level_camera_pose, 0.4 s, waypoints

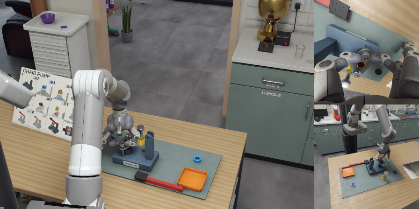R -164 1169 1436, 0 100 0, -100 0 1, 19, tips 0 -24 157, 30 99 175, 0 18 159, -30 98 175. Camera 1285, 0 55 83, 100 1 0
R459792609500600500400500501019t500500500i500500500m500500500r500500500

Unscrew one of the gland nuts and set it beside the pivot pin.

R459793609500600500404501529004t500511495m500482491
